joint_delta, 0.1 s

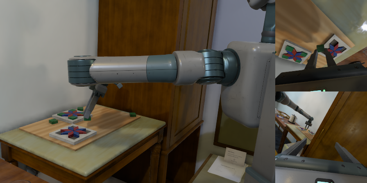R joints 10 36 29 128 -65 80 -53, 457 -269 304, 35 93 -7, 88 -30 37, 128. L joints 67 79 -74 113 63 -98 120, 481 601 85, 2 40 -92, -100 4 0, 31. Torso joints 752. Base. Camera -722 767 509, 92 -32 -24, -31 -95 6

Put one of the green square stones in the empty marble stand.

L486530504498524478595469 B500500500
